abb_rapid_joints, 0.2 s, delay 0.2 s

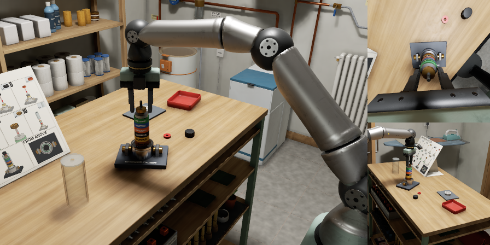R joints 13 43 29 59 -20 83 -114, 675 23 179, 0 0 -100, -81 -59 0, 42. Torso joints 463. Camera 14 778 651, 49 -74 -46, -82 -57 3
MoveAbsJ [12.5,42.7,29.5,58.6,-19.7,83.0,-113.6], vmax, fine, tool0;
g_MoveTo 41.8;
Set_torso [463.4];

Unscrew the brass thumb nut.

MoveAbsJ [7.5,41.1,19.1,58.7,-12.6,81.9,-66.1], vmax, fine, tool0;
